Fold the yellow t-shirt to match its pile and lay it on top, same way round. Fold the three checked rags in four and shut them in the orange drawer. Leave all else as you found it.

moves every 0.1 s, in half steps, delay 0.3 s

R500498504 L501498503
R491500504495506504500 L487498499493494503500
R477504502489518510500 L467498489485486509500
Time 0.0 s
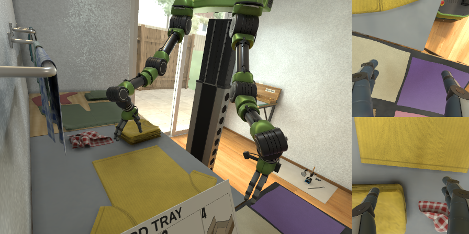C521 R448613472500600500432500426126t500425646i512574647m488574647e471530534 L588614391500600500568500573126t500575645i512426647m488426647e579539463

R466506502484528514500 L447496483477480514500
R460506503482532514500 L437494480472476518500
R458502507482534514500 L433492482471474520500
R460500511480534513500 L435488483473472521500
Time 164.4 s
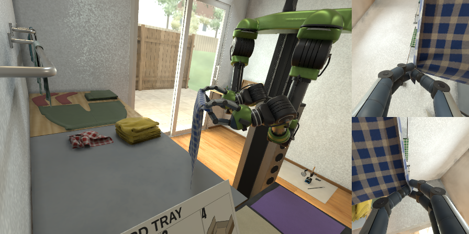C521 R534542459402479506521402499000t500494646i512506648m488500646e598577532 L530542402402479506479598502000t500506644i512500646m488496647e635582455

hold
hold
hold
hold
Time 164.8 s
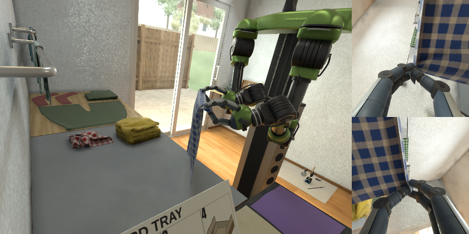C521 R534542459402479506521402499000t500494646i512506648m488500646e598577532 L530542402402479506479598502000t500506644i512500646m488496647e635582455

hold
R504508505 L506508501498500499500
R507518504499500497500 L511518502498500496500
R511526505 L513526501
R511526505500500496500 L513526501499500494500
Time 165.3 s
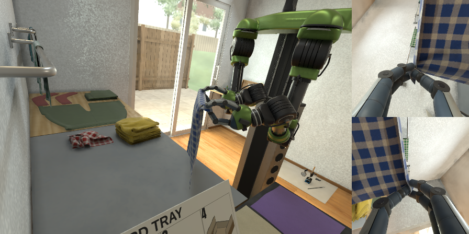C521 R534542459402479506521402499000t500494646i512506648m488500646e598577532 L530542402402479506479598502000t500506644i512500646m488496647e635582456

R511528505500500496500 L513526501
R508528505 L511528502499500494500
R499530506499500494500 L498530503499500494500
R485532505498500492500 L483530504500500493500
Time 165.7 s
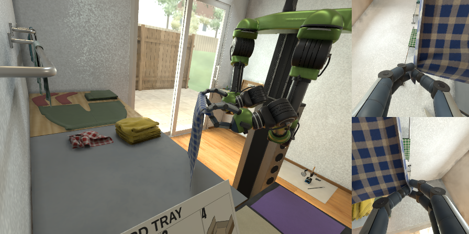C521 R535547459402481506519402499000t500494646i512506648m488500646e598578533 L532547402402481506481598501000t500506644i512500646m488496647e637583458

R475532506498500492500 L472530504500500493500
R468532506499500490500 L467530503499500490500
R466530505499500490500 L467530503499500490500
R465528506500500488500 L466528505497500489500
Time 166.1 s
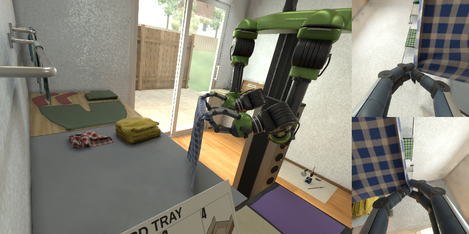C521 R535552459401484506516401499000t500494646i512506648m488500646e598578535 L531552402401485507485599501000t500506644i512500646m488496647e637583458

R465528506500500488500 L466528505499498487500
R465528506500500488500 L464526505499498487500
R465528506499500487500 L465526504499500487500
R465526506499500487500 L465526504499500487500
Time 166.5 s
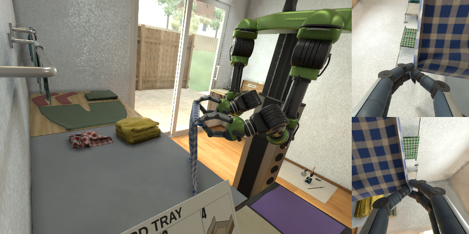C521 R529557460401490506510400499000t500494646i512506648m488500646e596578535 L526558403401490507490600500000t500506644i512500646m488496647e635582456

R464526505499500487500 L465526504499500487500
R464526505499500487500 L465526504500500488500
R464528505499500487500 L465526504500500488500
R465528506499500487500 L464526505499500487500
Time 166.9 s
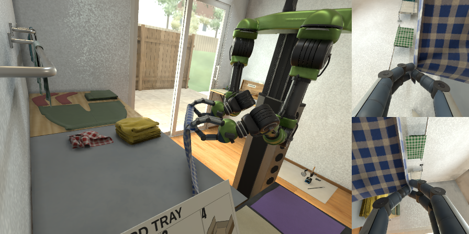C521 R523562460400497506503400500000t500494646i512506648m488500646e594578535 L519563403400498507498600500000t500506644i512500646m488496647e632582454

R465528506500500488500 L466526505499498487500
R465526506500500488500 L465526506499498487500
R464526505499500487500 L465524504499500487500
R464526505499500487500 L465526504499500487500
